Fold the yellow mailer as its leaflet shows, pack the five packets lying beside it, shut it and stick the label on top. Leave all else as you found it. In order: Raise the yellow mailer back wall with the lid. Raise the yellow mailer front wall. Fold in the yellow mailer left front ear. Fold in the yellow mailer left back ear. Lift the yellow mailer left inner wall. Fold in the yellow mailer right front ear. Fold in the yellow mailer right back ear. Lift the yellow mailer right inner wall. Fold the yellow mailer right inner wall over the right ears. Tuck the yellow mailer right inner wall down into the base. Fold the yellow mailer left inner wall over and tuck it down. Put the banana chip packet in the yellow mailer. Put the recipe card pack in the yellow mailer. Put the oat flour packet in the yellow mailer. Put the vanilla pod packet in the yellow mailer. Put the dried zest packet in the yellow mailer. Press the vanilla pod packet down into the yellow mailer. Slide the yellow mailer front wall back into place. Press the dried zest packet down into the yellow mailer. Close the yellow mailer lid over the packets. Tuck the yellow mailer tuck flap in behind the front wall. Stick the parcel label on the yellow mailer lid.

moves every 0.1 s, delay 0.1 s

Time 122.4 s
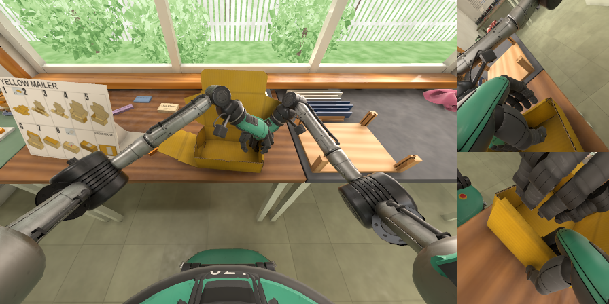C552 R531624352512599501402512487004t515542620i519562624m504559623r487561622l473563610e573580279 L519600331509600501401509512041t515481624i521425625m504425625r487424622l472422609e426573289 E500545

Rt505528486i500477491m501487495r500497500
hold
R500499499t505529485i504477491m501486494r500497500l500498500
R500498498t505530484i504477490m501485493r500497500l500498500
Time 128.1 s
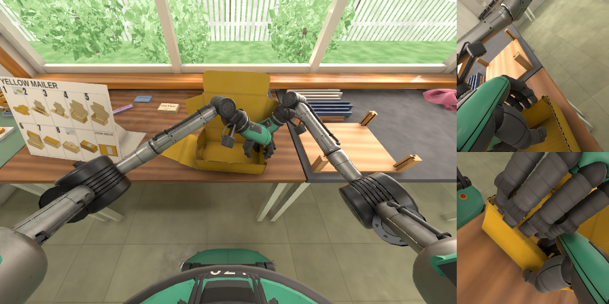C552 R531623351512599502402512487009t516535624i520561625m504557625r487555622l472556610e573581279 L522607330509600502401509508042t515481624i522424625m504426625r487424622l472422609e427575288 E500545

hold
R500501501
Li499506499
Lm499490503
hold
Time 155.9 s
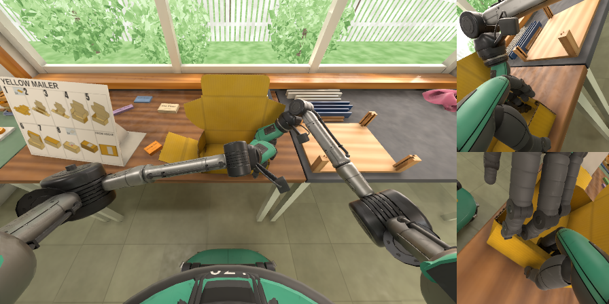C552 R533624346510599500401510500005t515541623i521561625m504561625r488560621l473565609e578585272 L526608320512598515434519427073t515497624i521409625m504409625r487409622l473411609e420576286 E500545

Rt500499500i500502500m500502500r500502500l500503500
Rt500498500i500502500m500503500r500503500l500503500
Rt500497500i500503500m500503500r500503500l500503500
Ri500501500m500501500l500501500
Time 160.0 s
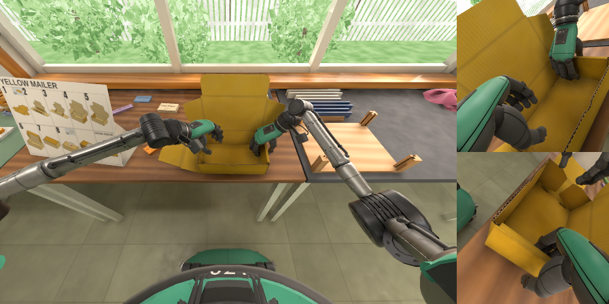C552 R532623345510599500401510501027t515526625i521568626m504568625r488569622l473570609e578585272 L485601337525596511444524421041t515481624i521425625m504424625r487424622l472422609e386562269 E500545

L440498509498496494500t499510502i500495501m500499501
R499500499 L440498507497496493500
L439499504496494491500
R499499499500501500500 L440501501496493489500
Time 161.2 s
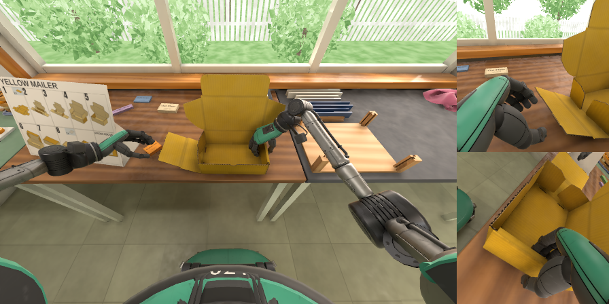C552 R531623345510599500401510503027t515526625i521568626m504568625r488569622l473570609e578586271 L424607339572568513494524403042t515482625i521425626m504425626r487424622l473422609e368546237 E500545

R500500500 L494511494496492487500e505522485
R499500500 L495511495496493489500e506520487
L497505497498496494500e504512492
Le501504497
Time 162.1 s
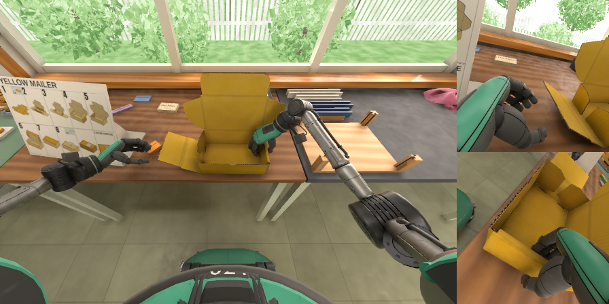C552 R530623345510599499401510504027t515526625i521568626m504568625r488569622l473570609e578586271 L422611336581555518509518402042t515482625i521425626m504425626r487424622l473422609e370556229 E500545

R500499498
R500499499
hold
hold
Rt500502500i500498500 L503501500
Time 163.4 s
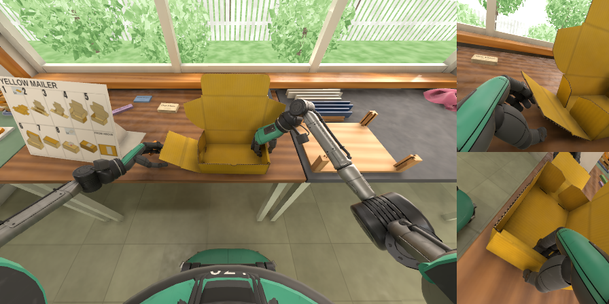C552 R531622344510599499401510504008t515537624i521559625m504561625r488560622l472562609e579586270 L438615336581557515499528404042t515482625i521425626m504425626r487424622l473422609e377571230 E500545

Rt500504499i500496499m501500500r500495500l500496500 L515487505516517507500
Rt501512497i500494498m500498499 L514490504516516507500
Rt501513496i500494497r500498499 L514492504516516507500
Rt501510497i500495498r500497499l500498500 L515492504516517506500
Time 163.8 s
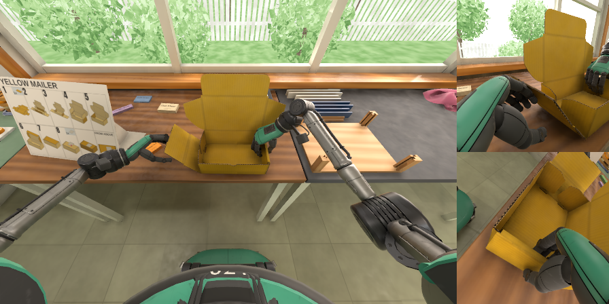C552 R531622344510599499401510504007t515537624i521558625m504560625r488557622l473558609e579586270 L444610338578562510472548417042t515482625i521425626m504425626r487424622l473422609e382577235 E500545

Rt500507498i500496499 L515493504516517506500
Rt500505499i500497500r500498499 L515494505516517507500
Rt500504499m501500500 L515494505516516507500
Rt500503499i499498499m500501500 L515494505515516507500e509501524
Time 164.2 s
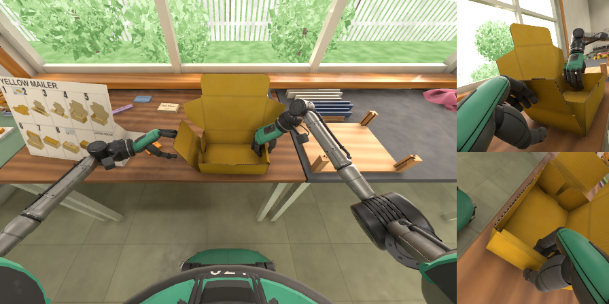C552 R531622344510599500401510504006t515537624i521558625m504559625r487557622l473557609e579586270 L450608340573568506448562441042t515482625i521425626m504425626r487424622l473422609e387581244 E500545

Rt500502499i499499499 L515495505515517507500e509499525
Rr500499500 L516495505516517507500
Rt500502500 L517496505516516507500
Rt500503499 L517496505514515506500
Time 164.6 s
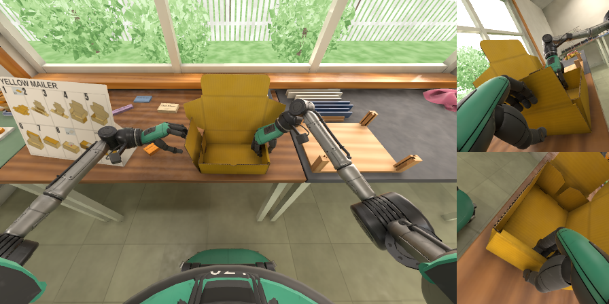C552 R531622344510599499401510504008t515536624i521558625m504560625r487557622l473556609e579586270 L457606342568574506430566472042t515482625i521425625m504425626r487424622l473422609e392582255 E500545

Rt501506499i500498500m500499500 L518496506509512505500
Rt500504499i500499500 L520498506503507504500
L521502505500504504500
Rt500503499 L521505504499502506500
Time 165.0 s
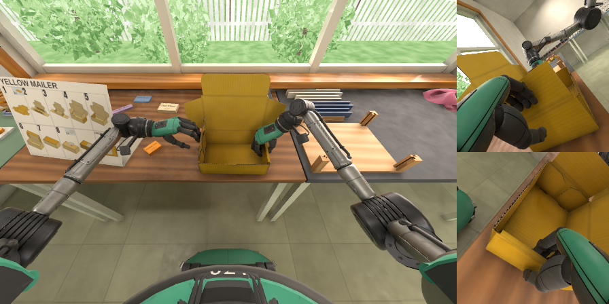C552 R531622344510599500401510504008t515536624i521558625m504559625r487557622l473556609e579586270 L463605344563577505423563494041t515482625i521426625m504425625r487424622l473422609e397581264 E500545

Rm500501501 L518510502499501511500i500495501
Rt501504499i500501500 L516515501499500516500i500494501
Rt501502499i501502500m500500501r500503500l500505500 L512516500499499520500i500493501
Rm500499500 L508515499498499522500i500498500e497486513
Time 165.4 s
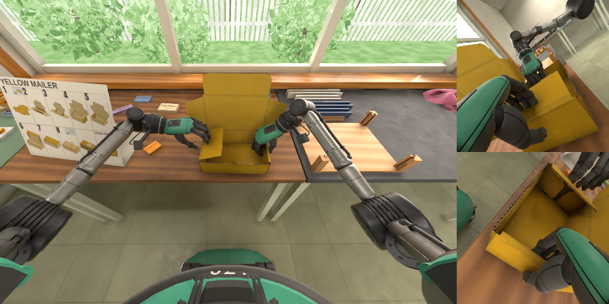C552 R532622344510599500401510504010t515533625i520557625m504560625r487557622l473556609e579586270 L472609346550586502414550496041t515482625i521425626m504426625r487424622l473422609e400580269 E500545

L505514500498500524500i500501500
Rt501503499 L504516500498500525500
L505514500499500524500m500502500
Rt500501500 L505512500499500523500m500503500
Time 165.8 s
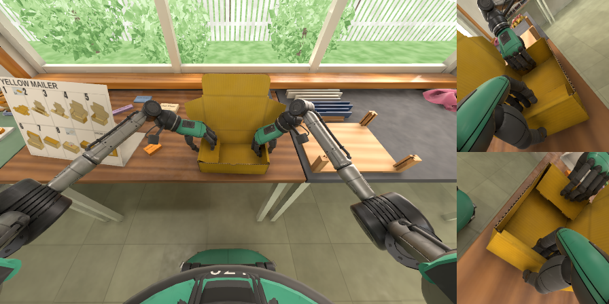C552 R531622344510599499401510504009t515534624i521559625m504559625r487560622l473561609e579586270 L474615345518598501402518495044t515482625i521424626m504423626r487424622l473422609e401574275 E500545

L503507500499500514500
L500502500500499505500
Lm500502500
R500500500 L499500500500500500500
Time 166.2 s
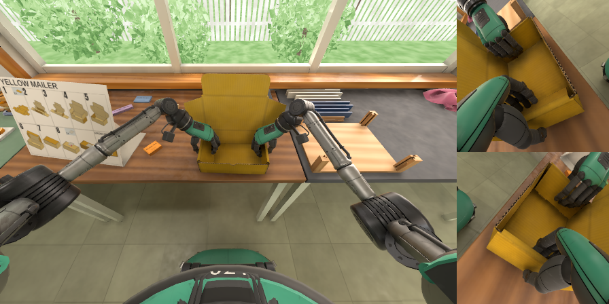C552 R531622344510599499401510504009t515535624i521559625m504559626r487560622l473561609e579586270 L474619345497600500400497495043t515482625i521424626m504424626r487424622l473422609e403572280 E500545

Ri499499500
hold
Lm500503500
Ri500499500 L499502501500502501500t500494500i500506500m500501500r500505500l500504500
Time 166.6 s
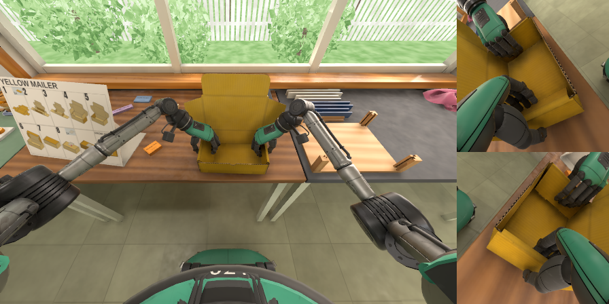C552 R531622344510599499401510504009t515535624i521559625m504559626r487560622l473561609e579586270 L474619345497600500400497495043t515482625i521424626m504424626r487424622l473422609e404572280 E500545

L498506504500504504500
L497509506500506506500t500494500i500506500r500505500l500504500
Ri500499500 L497509506500507506500t500495500i500500499r500499500l500504500
Rm500499499 L497507504500505505500t500495500l500505500
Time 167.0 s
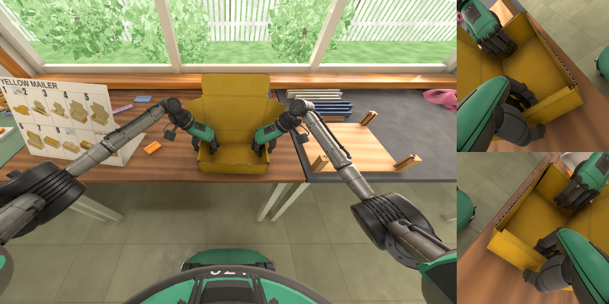C552 R531622344510599500401510504009t515535624i521559625m504559626r487560622l473561609e579586270 L473622347491600500400491502034t515476625i521429626m504425626r487429622l472427609e406571282 E500545

L497502502500502503500t500495500i500499500l500505500
L497499501500501502500t500495499i500499500l500505500
Lt500495499l500505500
Rm501499500 L498499500500500502500t500496500l500505500
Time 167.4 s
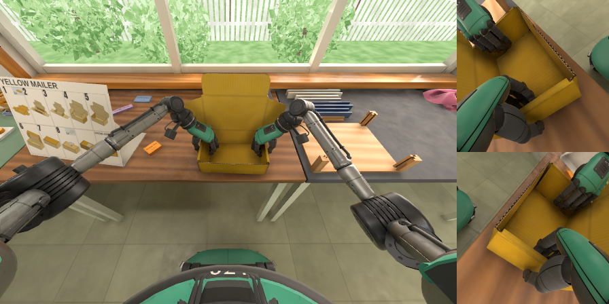C552 R531622344510599500401510504009t515535624i521559626m504559625r487560622l473561609e579586270 L472622348486599501401486506030t515470624i521426626m504425626r487426622l472433609e408570284 E500545

Ri500498500 L497499500l500501500
Lt500498500
Lt500496500
Ri500498499 Li499500500
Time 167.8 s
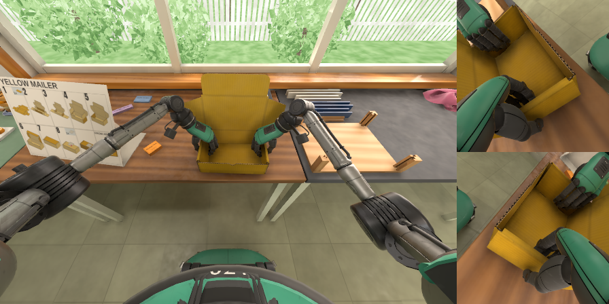C552 R531622344510599499401510504009t515535624i521559626m505559625r487560622l473561609e579586270 L471622348485599501401485506026t515467624i521425625m504425626r487426622l472434610e408570284 E500545

Lt500497500i499500500
Rm499499499 Lt500496500
Lt500492497i500505499m500504499r500502500l500496500
Lt502476489i500514497m500509497r500504499
Rm500499500 Lt505463479i500523494m500513496r500506499
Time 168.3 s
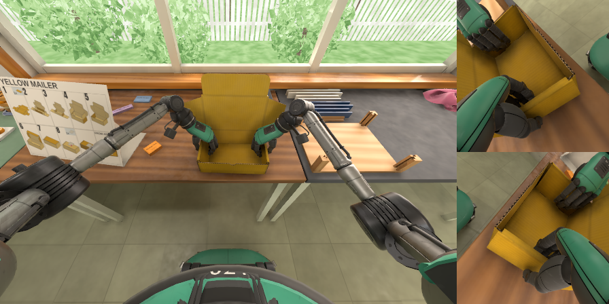C552 R531622344510599499401510504009t515535624i521559626m504559625r487560622l473561609e579586270 L471622348485599501401485506022t515462624i520426625m504425626r487427622l472431610e408570284 E500545

Lt506462476i500524493m500514495r501507498
Ri500499499 Lt506465478m500512496r501507499l500501499
Ri500501500m500501500 L502499499t504472483i499520494m500508498l500503499
L502499499500500501500t504473483
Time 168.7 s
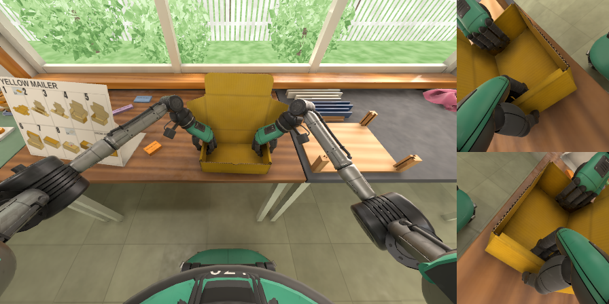C552 R532622344510599499401510504011t515531625i521557625m504558625r487560622l473561609e579586270 L471622348485599501401485505004t516452620i521433624m504432623r488432621l473430609e408570284 E500545

Rt500505499 Lt504472482i499520493m501509497r500504499l500502500
Rt500506499 Lt505470481i500521492m501510497l500502500
hold
Rt500507498
hold
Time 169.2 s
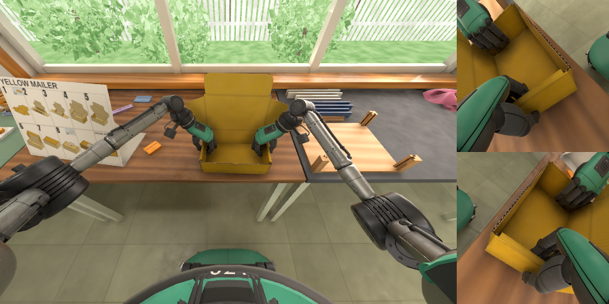C552 R532622344510599499401510504011t515532625i521558625m504559625r487560622l473561609e579586270 L471622348484599500401484505004t516453621i522434624m504434624r488433621l473434609e408570284 E500545

Rt500508498
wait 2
Rt501508498 Lt504470482i498520493r500504499
Rt501508498
hold
Rt501508498
Rt501508498
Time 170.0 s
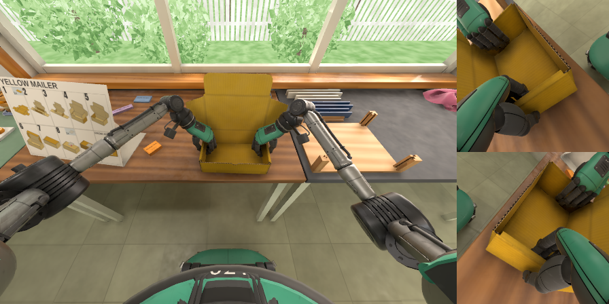C552 R532622344511599499401511504010t515534625i521558625m504559625r487560622l473561609e579586270 L471622348484599500401484505004t516453622i520434624m504434624r488434621l473434609e408570284 E500545

hold
Rt501508498
hold
hold
Rt501509497
hold
hold
Rt501508498
Lt504470482m500509496r500504499
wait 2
L503501500501500501500t502484492i500510497m500505498r500502499
L504502501501500503500t501500500i500499500m501500500r501500500
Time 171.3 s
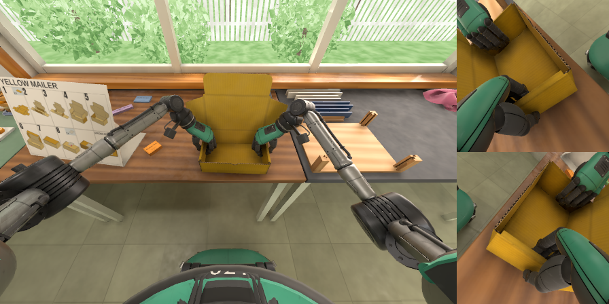C552 R532622344511599499401511504009t515535624i521558625m504559625r487560622l473561609e579586270 L471622348484599500401484505004t515454622i520435624m504434624r487434621l473434609e408570284 E500545

L506502501500500504500t500501500m500499500r500499500l500499500
L506503500500500504500t500500499i500498500m500498500r500497500l500498500
L505505500500500504500t500499499i500497500m500497500l500497500
Rt501507498 L504505500500500503500
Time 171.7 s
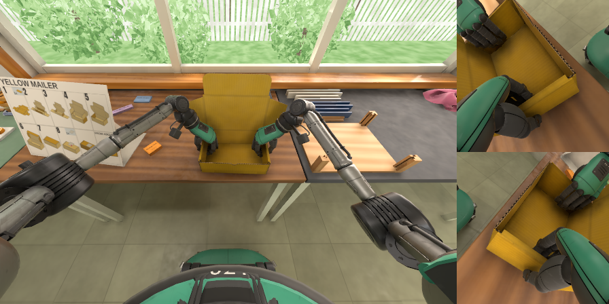C552 R532622344511599499401511504008t515535624i521559625m504559625r487560622l473561609e579586270 L472623348479598501402479505011t515460623i520434624m504433624r488433621l473433609e410569286 E500545

L503503500t500496498i500500501m500500501r500501500l499500500
Lt500494498i500502500m500502500r500502500l500501500
Lt500493497i500504500m500504500r500503500
Lt500492497i500505499m500504499
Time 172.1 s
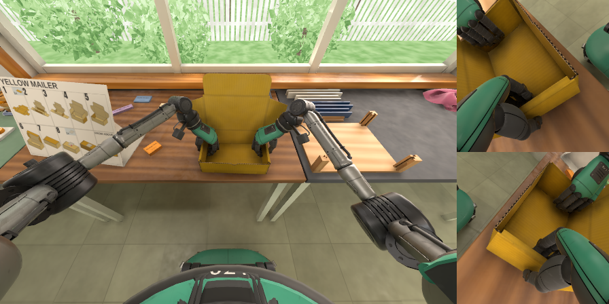C552 R532622344511599499401511504008t515535624i521559625m504559625r487560622l473561609e579586270 L473625348476597501403476505014t515462623i520433625m504433624r488433621l472432609e411569286 E500545

Lt500502500i501500501m500500501r500500501l500502501
Lt500504501i501501501m500502501r500503501l500504501
Rt501506498 L501500500500500498500t500504501i501502501m500502501l500504500
Lt500502500i500504500m500504500r500505500l500506500
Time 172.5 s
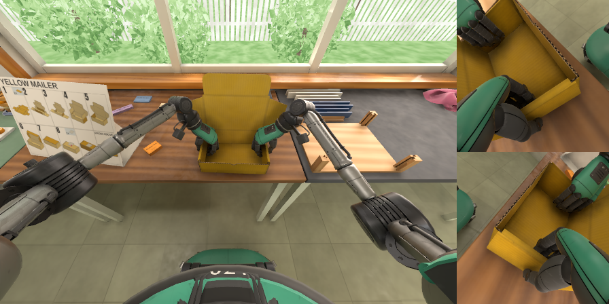C552 R532622344510599499401510504008t515536624i521559625m504559625r487560622l473561609e579586270 L473625348477597501403477505016t515467624i521435625m504435625r488436622l473435610e411569286 E500545

Rt500505498 L499500500500500498500i500505500m500504500r500505500l500506500
L499500499500500497500i500505500m500504500r500505500
Rt500504499 L499500499500500497500t500501500i500505500m500504500r500505500l500506500
Rt500503499m500499500 L499500500500500498500i500505500m500504500r500505500l500506500
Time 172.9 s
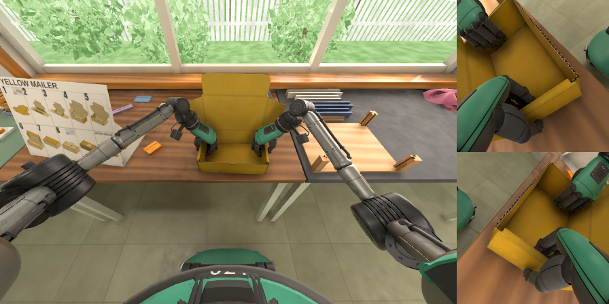C552 R532622344510599499401510504008t515537624i521559625m504560625r487560622l473561609e579586270 L473625348480598501402480505013t515468624i521441625m504440625r488442622l473441609e411570285 E500545

L499499500500500498500i500505500m500504500r500505500l500505500
Rm500499501 Li500506500m500504500r500505500
Rt500502500i500498500 Lm500504500
Rt500501500m500498500 Li500501499m500504500r500500499
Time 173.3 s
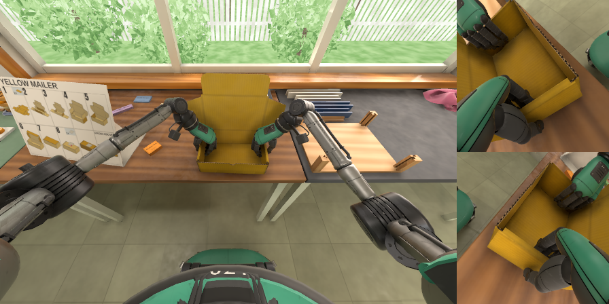C552 R531622344510599499401510504007t515537623i521560626m504560626r487560622l473561609e579586270 L473625348483599501402483505009t515470624i521446626m504445625r487447622l473447610e410570285 E500545

Lt501490498i500506498m500501499r500502499l500503500
Rt499500500 Lt501486496i500508497m500502498
L499499500500500499500t500496499i500503499m500500499r500501500l500501500
Ri500498499m501498499 L498499500500500498500t500503500i499499500m500499500r500499500l500497500
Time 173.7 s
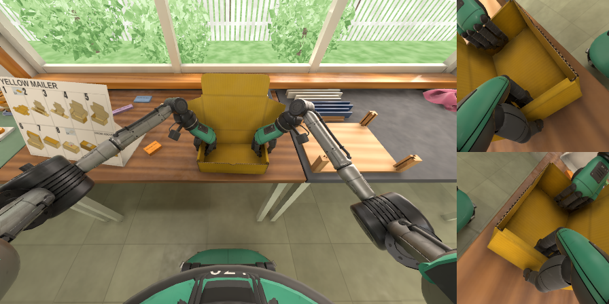C552 R531622344510599500401510504008t515537624i521559626m504559626r487560622l473561609e579586270 L473625348483599501402483505006t515468624i522447626m504446625r487447622l473449610e410570285 E500545

Rt500499500 L498498500500500498500t500504500i499498500r500498500l500496500
L497498499500500498500t500504500i499498500m500498500r500498500l500496500
Ri500497499m500498498 L497498499500500498500t500504500i500498500m500498500r500498500l500496500
Rt500499500 L498499500500500498500t500506500i500494499m500493500r500494500l500494500
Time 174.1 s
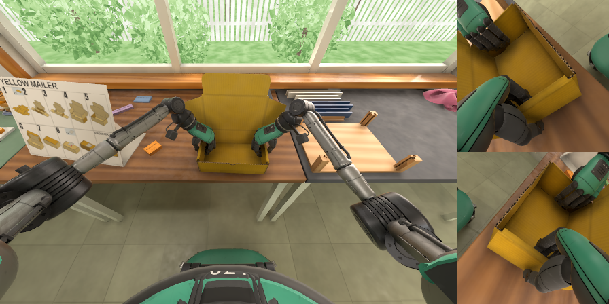C552 R531622344510599499401510504008t515536624i521559625m505559626r487560622l473561609e579586270 L472624348486599501401486506014t515472624i521443626m504443625r487444622l473445610e409570284 E500545

L499499500i500485499m500488500r500489499l500491500
Lt500502500i500487498m500489500
Rm500499500 Lt500498500i500493499m500495500r501492499l500493500
Ri500499500m500501501 Lt500496500i500501500m500501500r501498500l500495500
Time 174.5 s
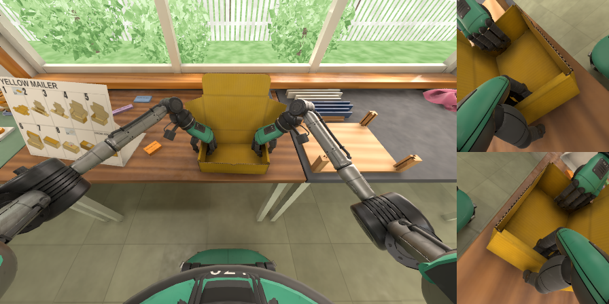C552 R532622344510599499401510504008t515534624i521558625m504558624r487560622l473561609e579586270 L471624348487599501401487506031t515476624i521430625m504432625r487434621l473436610e408571284 E500545

L500497499500500499500t500502500i500498501m500497500r500495500l500491500
Rt501501500i499500500 L500483497499500496500t500507500i500494500m500493500r500492500l499489500
L500468495499500493500i500494500r500493500
L499461494500500493500
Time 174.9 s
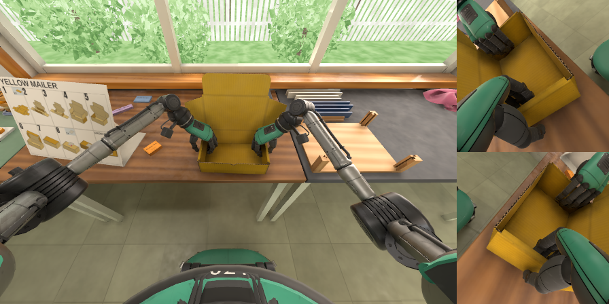C552 R531622344510599499401510504009t515534624i521558625m504559625r487560622l473561609e579586270 L472619347492600500401492506037t515479624i521427625m504427625r488426621l473425610e407570283 E500545

L496463495500500494500e486490497
Ri501500500 L484470496499499495500
Rt500502500 L476479496499498497500
L482492497
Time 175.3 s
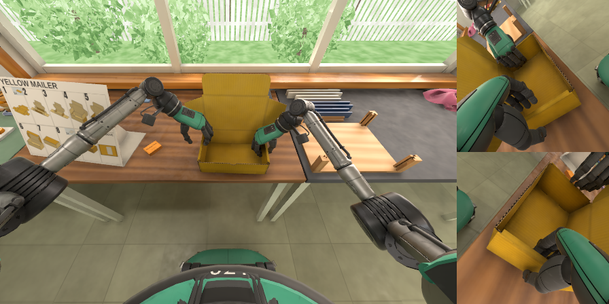C552 R531622344510599499401510504009t515534624i521558625m504559625r487560622l473561609e579586270 L467604345500600500400500505041t515481624i521425625m504425625r488425621l472422610e400566281 E500545

L493504499
L500510500
L501511500
L500510500
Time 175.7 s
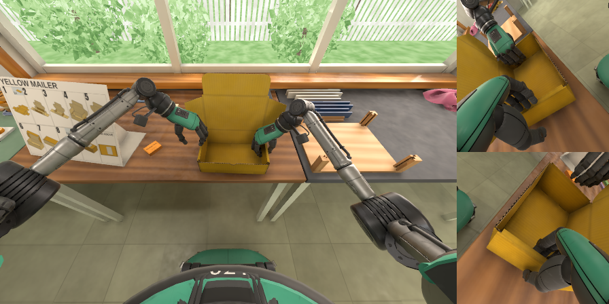C552 R531622344510599499401510504009t515535625i521559625m504559625r487560622l473561609e579586270 L464606345500600500400500504041t515481624i521425625m504425625r488425621l472422610e398566279 E500545

L500510500
Rm499500500 L499510500
hold
Lm500498500
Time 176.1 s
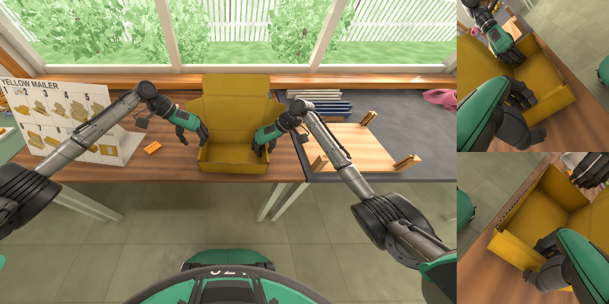C552 R531622344510599500401510504009t515535625i521559625m504559625r487560622l473561609e579586271 L465607346502600500400502504040t515481624i521426625m504426625r488425621l472422610e398567279 E500545

Li500498501
Rt500498499i500502499m501502500r500502500l500502500 Lm500498501
R500499501t500492499i499509499m501508500r500508500l500508500 L499508500i500497502m500498501
Rt500484499i499515499m500513500r500513500l500511500 L499506500500500502500
R500498501500501501500t500486500i500513500m500512500l500512500 L500504500500500501500m500498501
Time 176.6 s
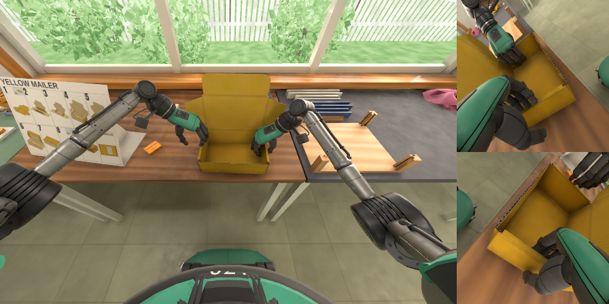C552 R531622344510599500401510504018t515531624i521564625m504564625r487564622l473566609e579586271 L465607345502600500400502504041t515482624i521426625m504425625r488425621l472422610e398567279 E500545

Ri500507501m500508500r500508500l500508500 L500503500m500499500
R500499500500501501500t500497501 L500501500500500501500m500501500
R500495500500501501500 L500498500
R500476499500501503500 L500490499500500500500i501497500
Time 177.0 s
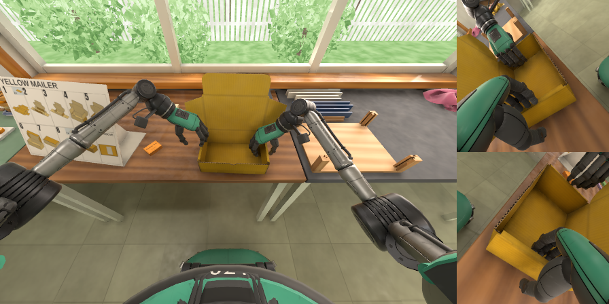C552 R531621344509600499401509505040t515519624i521574625m504574625r487575622l473576609e579586270 L464606345502600500400502504042t515482624i521425626m504424626r488425621l472422610e398567279 E500545

R501456498500501505500t500501500 L499482498
R501447497500500505500 L497478497i500501499
R501450497500500505500 L497480496
R500469498 L498488498
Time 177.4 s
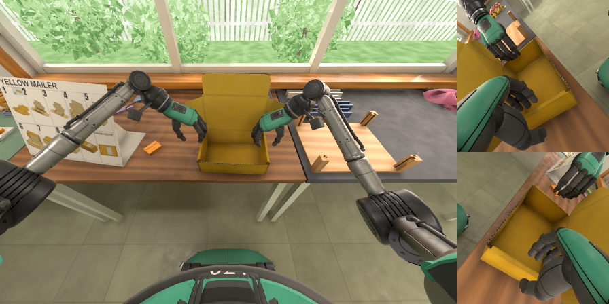C552 R531606343503600500400503506040t515519625i521574625m504574625r487575622l473576609e581583272 L464600344502600500400502504043t515482624i522423626m504425626r488425621l472422610e397565279 E500545

hold
hold
L500499500
L500499500
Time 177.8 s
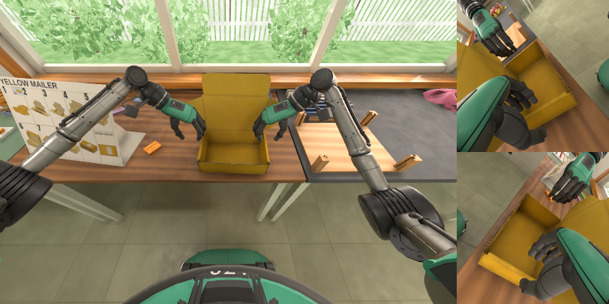C552 R531598342500600500400501506039t515520625i521574625m504574625r487575622l473576609e582582273 L463597344502600500400502504042t515482624i521425625m504425626r488425621l472422610e396564279 E500545

hold
R500497500 L500498500
R500491500e503490499 L500492500e503496498
R500484500501500501500e504480498 L500483500501500500500e506490497
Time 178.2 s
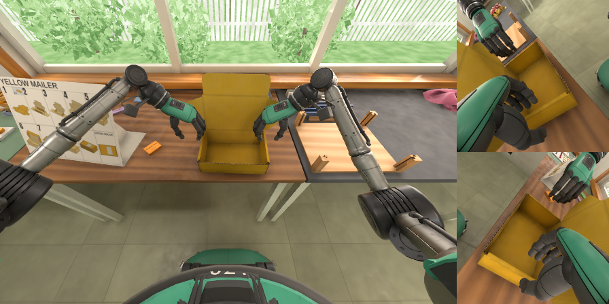C552 R531597343501600500400501506039t515520625i521574625m504574625r487575622l473576609e582582273 L463596344502600500400502504042t515482624i521425625m504425626r488425621l472422610e396565279 E500545

R500477500e503473497 L500477499e508485496
R500474498e501472499 L501474498e509483497
R500475499e500473499 L501475499e508482498
R500478500e500475499 L500478500e507482498
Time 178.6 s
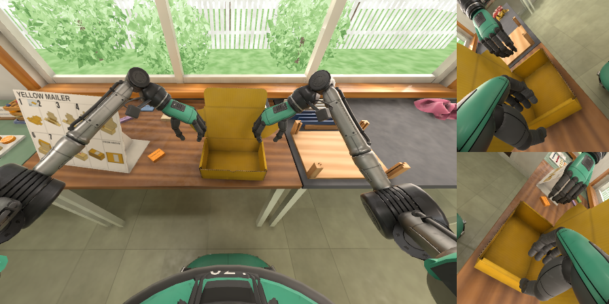C550 R531596346500600501400500506039t515520625i521574625m504574625r487575622l473576609e583581277 L464595348502600501400502504042t515482624i521425625m504425626r488425621l472422610e399569282 E500545

R500480501e499476499 L500480501e506482498
R500481500e499477498 L500481500e505482498
R500482499e499477498 L500482499e505482498
R500482499e499477498 L500482499e505482498
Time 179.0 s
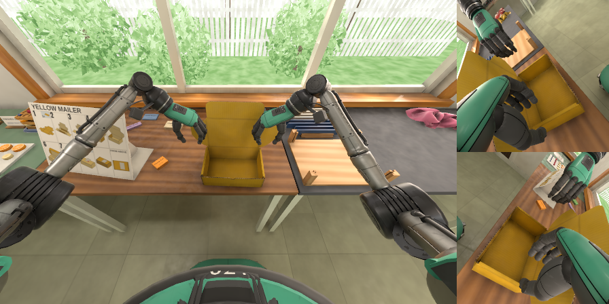C549 R531597349500600500400500506039t515520625i521574625m504574625r487575622l473576609e583580279 L464596350502600500400502504042t515482624i521425625m504425626r488425621l472422610e402570284 E500545

R500481500e499477498 L500481500e506482498
R500481500e499477499 L500481500e507482498
R500484500e499477498 L500484500e506483498
R500490500499500500500e499482498 L500491500e506487498
